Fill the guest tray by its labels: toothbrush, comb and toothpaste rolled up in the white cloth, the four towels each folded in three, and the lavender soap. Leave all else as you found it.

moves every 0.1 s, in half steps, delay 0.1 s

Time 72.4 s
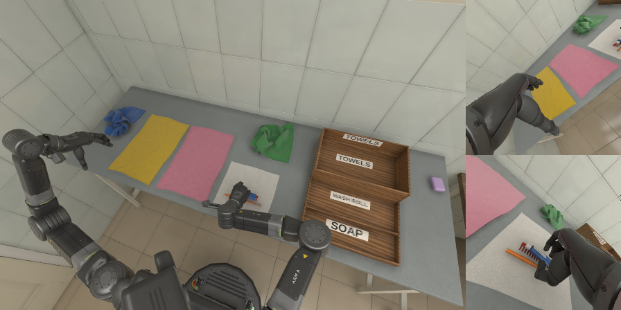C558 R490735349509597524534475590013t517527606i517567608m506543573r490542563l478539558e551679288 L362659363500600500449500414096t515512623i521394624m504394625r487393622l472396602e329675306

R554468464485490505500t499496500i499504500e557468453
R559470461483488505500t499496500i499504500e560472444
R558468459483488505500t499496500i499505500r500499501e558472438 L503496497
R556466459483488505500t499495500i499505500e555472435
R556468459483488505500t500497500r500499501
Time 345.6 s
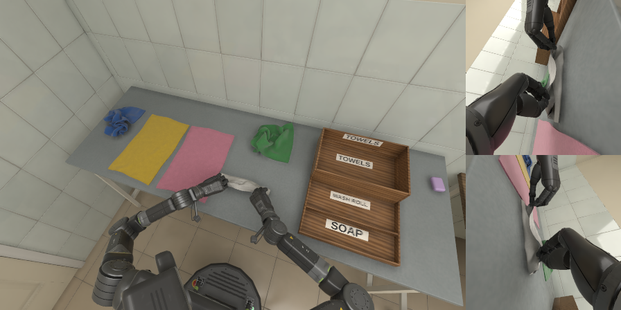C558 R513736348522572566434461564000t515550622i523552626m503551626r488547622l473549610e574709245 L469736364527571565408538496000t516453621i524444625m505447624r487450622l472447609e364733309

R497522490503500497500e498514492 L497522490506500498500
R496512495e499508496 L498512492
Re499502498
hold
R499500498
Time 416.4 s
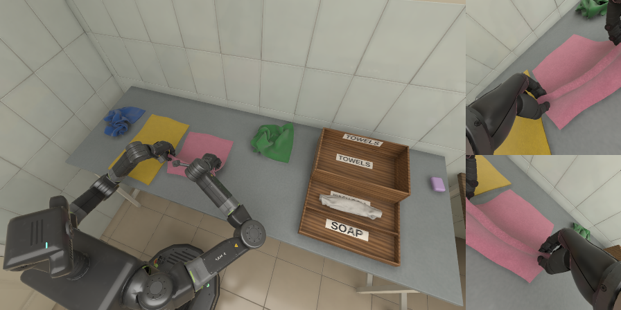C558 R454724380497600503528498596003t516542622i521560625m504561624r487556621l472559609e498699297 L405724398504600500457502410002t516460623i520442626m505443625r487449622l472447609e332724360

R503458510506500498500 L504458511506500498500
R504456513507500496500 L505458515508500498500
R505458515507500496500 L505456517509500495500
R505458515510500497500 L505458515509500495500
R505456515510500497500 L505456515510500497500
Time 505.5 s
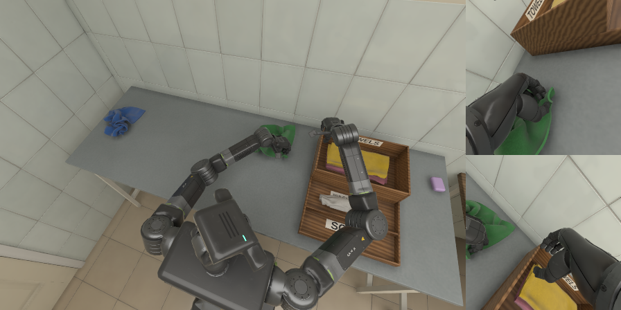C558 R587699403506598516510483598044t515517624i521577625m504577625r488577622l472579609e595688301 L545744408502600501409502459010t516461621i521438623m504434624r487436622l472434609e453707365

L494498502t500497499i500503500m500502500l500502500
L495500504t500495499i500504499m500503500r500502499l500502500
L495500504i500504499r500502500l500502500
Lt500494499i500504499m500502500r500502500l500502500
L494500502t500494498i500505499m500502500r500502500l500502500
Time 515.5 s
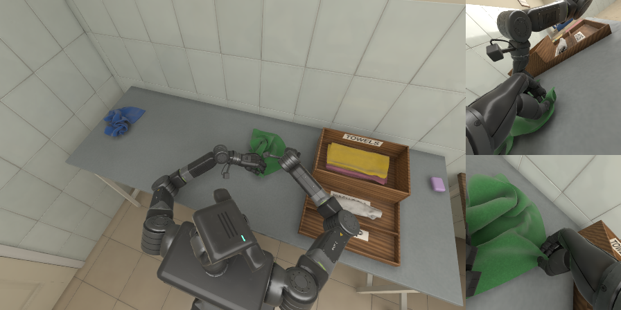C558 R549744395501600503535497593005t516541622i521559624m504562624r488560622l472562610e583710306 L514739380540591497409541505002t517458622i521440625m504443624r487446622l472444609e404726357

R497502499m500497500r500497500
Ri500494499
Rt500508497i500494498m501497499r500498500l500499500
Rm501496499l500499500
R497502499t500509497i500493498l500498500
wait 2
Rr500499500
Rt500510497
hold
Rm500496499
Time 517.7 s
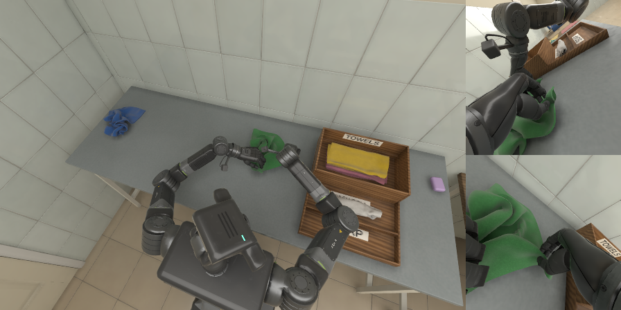C558 R547732396501600502542497591003t516541622i520559625m504560625r488555622l473557609e582706310 L512729385536593496407536512002t517458622i521440625m504443624r487446622l472444609e408719362

R494446502500508500500 L488452523500510506500
R494446502502508499500e493468519 L490450522502510506500
R494448500501508497500 L490452522502510506500
R494446500499506498500 L488450523502510506500
R494446500500506500500 L488452523502512506500
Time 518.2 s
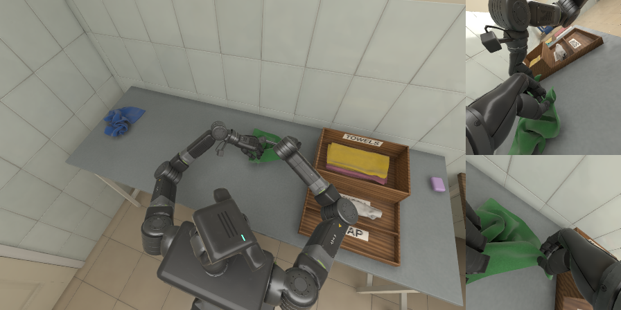C558 R545719396502600503548497588003t516541622i520559625m504560625r488555622l473557609e579698315 L509717391530595493407531521002t518458622i521440625m504443623r487446622l472444609e412709368

R494446500500508500500 L488452523502512506500
R494446500502508499500 L489452520502508506500
R494446500502506499500 L493448517506504506500
R493448498504506499500 L496448514509502508500
R493446498504504501500 L496448514509502510500
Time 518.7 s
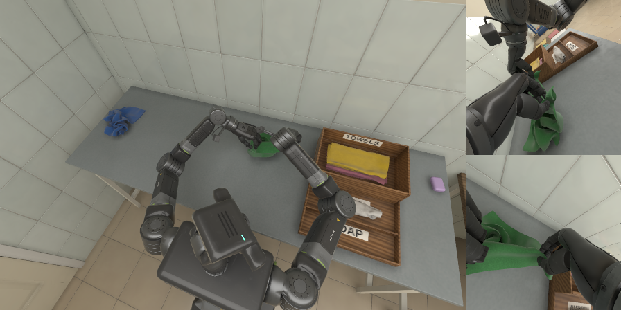C558 R544706397502600504553496585003t516541622i520559625m504560625r488555622l473557609e577692318 L507705397525597494407525528002t518458622i520440625m504443623r487446622l472444609e416701371

R493446498504504501500 L497448516509504510500
R493446498504506499500 L497446516509504510500
R491446499504506499500e491464511 L496448514509502508500
R491446499504506499500 L496448514509502508500
R493446498504506499500 L496448514509502510500
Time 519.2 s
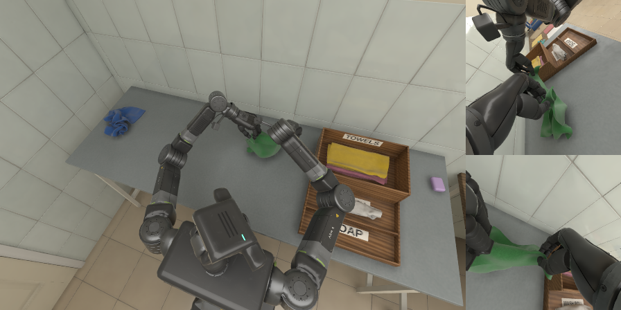C558 R542691397503600508557492582003t516541622i520559625m504560625r488555622l473557609e574683322 L505691402516599502406514532002t518459622i520441625m504443623r487446622l472444609e423687375

R493446498506504498500 L496446514509502510500
R493446498506504498500e490462507 L496448514509502508500
R493446498504506499500e491454505 L496448514509502508500
R493446498504506499500e492444502 L496448514509502510500
R491446499504506501500e495442497 L496446514509504510500
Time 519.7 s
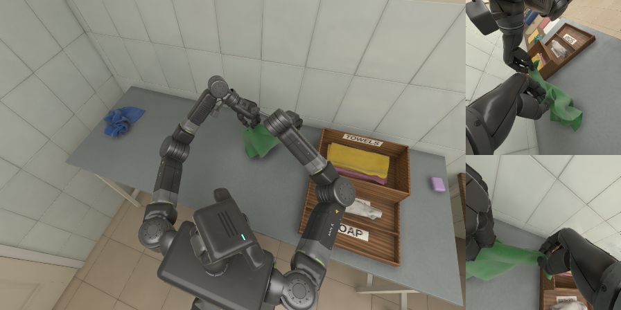C558 R540677398505599511561488578003t516541622i520559625m504560625r488555622l473557609e571671324 L504677407508599510406504535002t518459622i520441625m504443623r487446622l472444609e429673375

R493446498504504501500e494440495 L497446511508502506500
R495444497504502499500e494444494 L498444507507498502500
R497444497506500498500e497448490 L499444503506496498500
R497442497506498498500e496446487 L498444501505496496500e508458493
R499442496506500498500e495444485 L498444501505496496500
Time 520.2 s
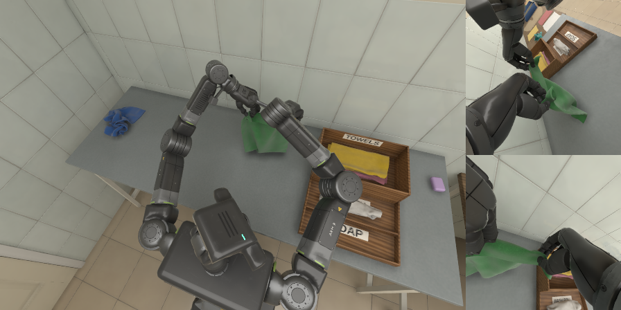C558 R539663398506599515562484577003t516541622i520559625m504560625r488555622l473557609e570656321 L503663410506599515406501534002t518459622i520441625m504443623r487446622l472444609e433662374

R499442496e493446483 L498442501506496498500
R499444496504500499500e488450487 L500446500504496499500
R497444499506500498500e487452485 L500446500504496499500
R497444499506500498500e483452486 L500444500506496498500
R499444496506500498500 L498442501505496496500
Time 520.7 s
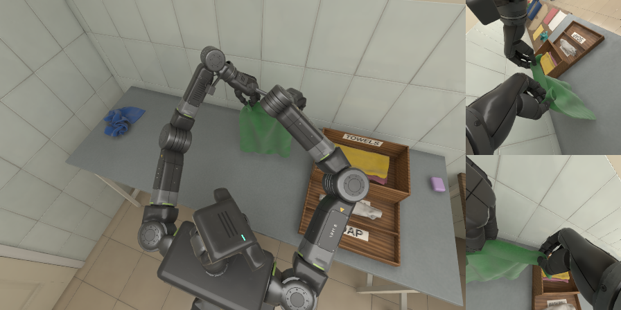C558 R538648398507598519562480576003t516541622i520559625m504560625r488555622l473557609e567642317 L503648411507598519405501530002t517459622i521441625m504443623r487446622l472444609e437650370

R497442497506500498500 L498444501505496496500
R497442497506500498500 L498444501506496498500
R499456496 L500456500
L499476498
R501494497
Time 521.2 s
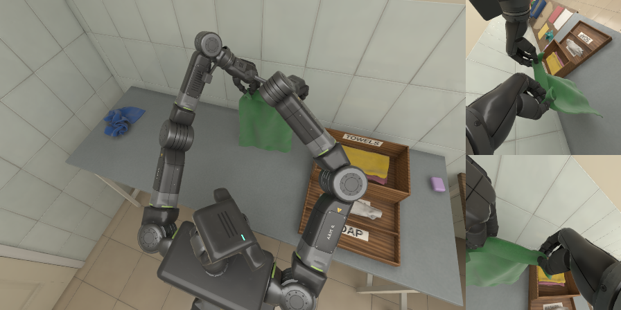C558 R538637398508597522562477575003t516541622i520559625m504560625r488555622l473557609e563636316 L503637412509597522404502528002t517459622i521441625m504443623r487446622l472444609e442639364

hold
hold
hold
hold
hold
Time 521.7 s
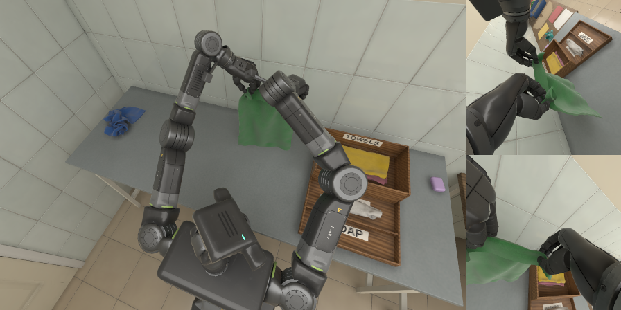C558 R538637398509597522562477575003t516541622i520559625m504560625r488555622l473557609e563636316 L503637412508597522404502528002t517459622i521441625m504443623r487446622l472444609e442639364

hold
hold
hold
hold
hold
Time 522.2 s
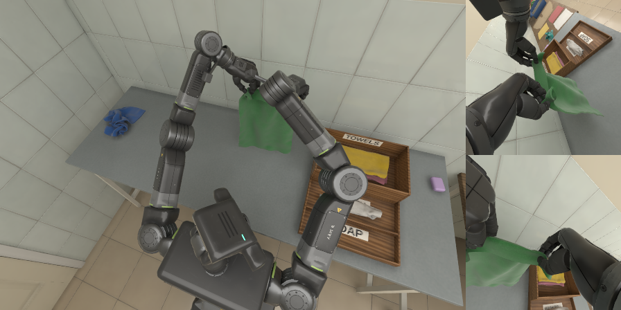C558 R538637398508597522562477575003t516541622i520559625m504560625r488555622l473557609e563636316 L503637412508597522404502528002t517459622i521441625m504443623r487446622l472444609e442639364

hold
hold
hold
hold
hold
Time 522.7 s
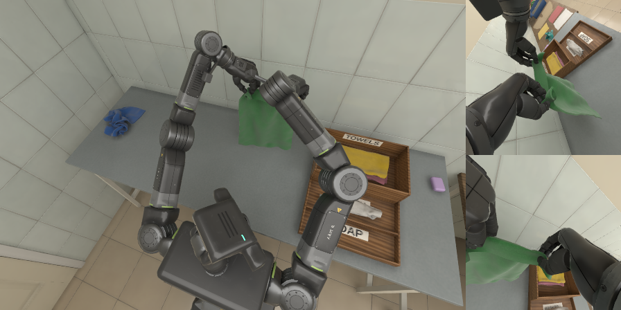C558 R538637398508597522562477575003t516541622i520559625m504560625r488555622l473557609e563636316 L503637412508597522404502528002t517459622i521441625m504443623r487446622l472444609e442639364

hold
hold
hold
hold
hold
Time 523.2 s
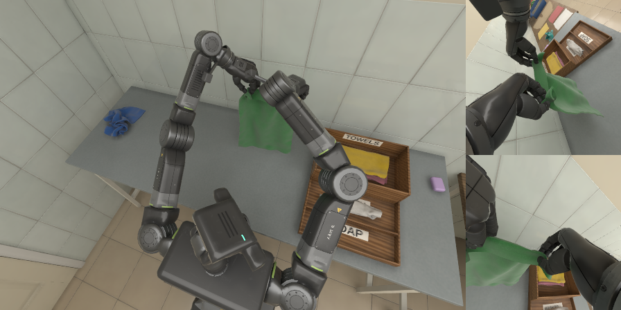C558 R538637398508597522562477575003t516541622i520559625m504560625r488555622l473557609e563636316 L503637412508597522404502528002t517459622i521441625m504443623r487446622l472444609e442639364

hold
hold
hold
hold
hold
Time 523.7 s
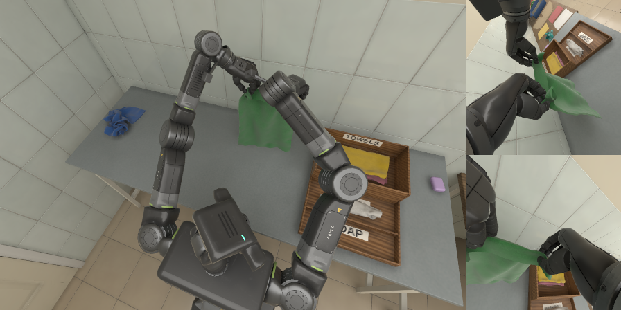C558 R538637398508597522562477575003t516541622i520559625m504560625r488555622l473557609e563636316 L503637412508597522404502528002t517459622i521441625m504443623r487446622l472444609e442639364

hold
hold
hold
hold
hold
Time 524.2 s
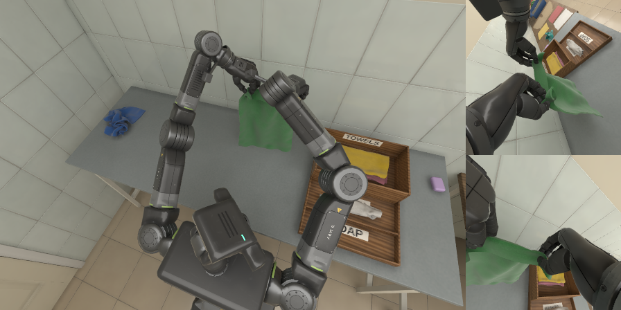C558 R538637398508597522562477575003t516541622i520559625m504560625r488555622l473557609e563636316 L503637412508597522404502528002t517459622i521441625m504443623r487446622l472444609e442639364

hold
hold
hold
R507508515503496497500 L506508513503492495500
R514518531506494494500 L511518530505482490500
R516524539508494493500 L514524540505478490500
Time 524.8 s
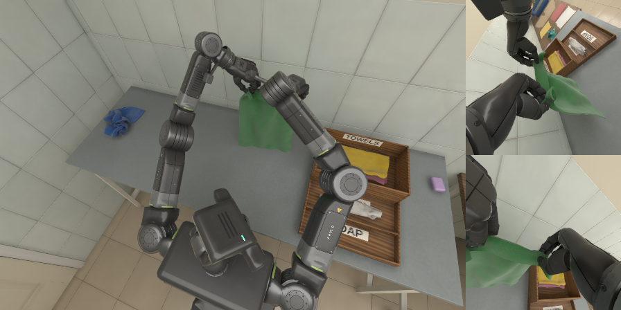C558 R539639401510596525560474576003t516541622i520559625m504560625r488555622l473557609e563638317 L504639415510596525403505522002t517459622i521441625m504443623r487446622l472444609e440642366

R516522539509494495500 L514522540505480490500
R516522537509492495500 L514522538507480489500
R517520535509492495500 L513520536507480489500
R515520535509494495500 L513520536507480489500
R515520535508494493500e506518505 L515522535507480489500
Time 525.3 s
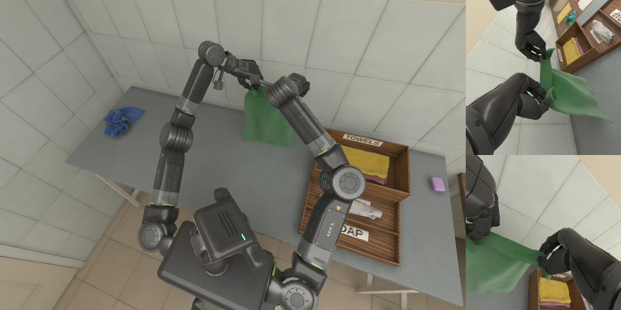C558 R544645413513594532553466577003t516541622i520559625m504560625r488555622l473557609e565644319 L508645426514594532401513504002t516459622i521441625m504442624r487446622l472444609e438650370

R516522537508492493500e506516505 L514524538508478491500
R516522533509494495500 L513522536506480492500
R510522518506496498500 L508520519505488494500
R503520503 L501518502
R500518492502500499500 L496518493
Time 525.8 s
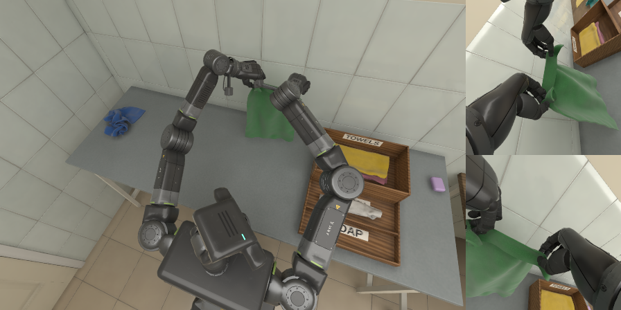C558 R546652420514592538548460578003t516542622i521559625m504560625r488555622l473557609e567648320 L511652434515591538402519492003t516458622i521441625m504441624r487446622l472444609e436656372

R499518490 L496520493
R500520492 L498520492e483512505
R500518494 L498518492e485512505
R496514489498502501500 L495514489498502501500
R494510481 L493512483499504503500
